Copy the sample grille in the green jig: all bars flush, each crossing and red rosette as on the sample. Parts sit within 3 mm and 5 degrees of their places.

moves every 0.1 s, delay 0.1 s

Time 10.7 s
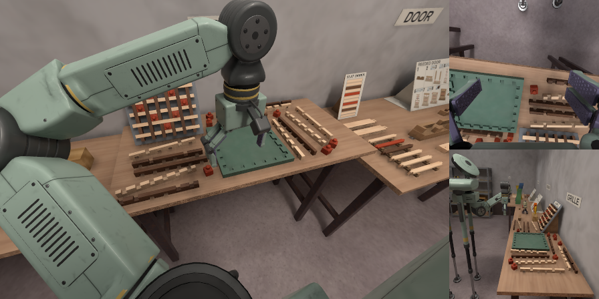C544 R507572322500600500409500460120e426538292 E476544

hold
B502498499
B506493497
B512486495
B518478492
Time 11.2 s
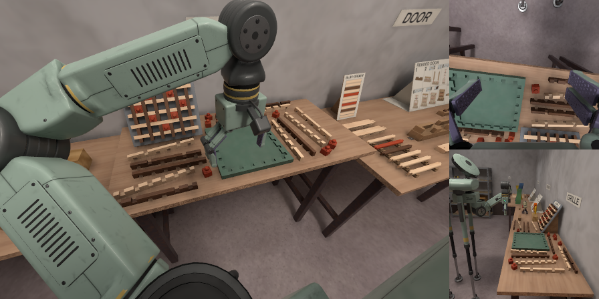C543 R507572322500600500409500460120e426538291 E476544

B523473490
B528467487
B531464486
B533461485
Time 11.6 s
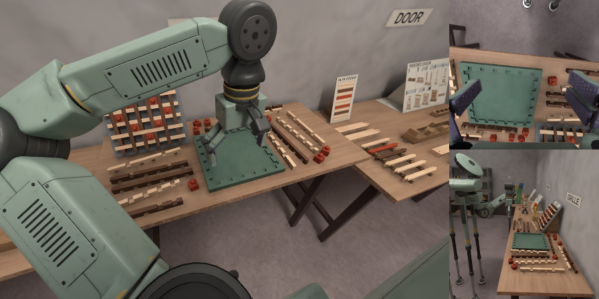C544 R507572322500600500409500460120e424538289 E476544

B535459484
B535459484
B534460485
B530463487
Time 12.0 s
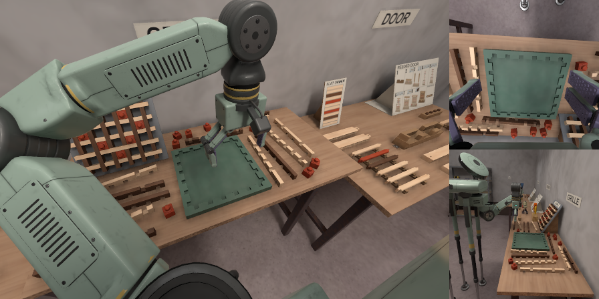C544 R507572322500600500409500460120e426538292 E476544

B527467488
B523472489
B519479491
B514485494
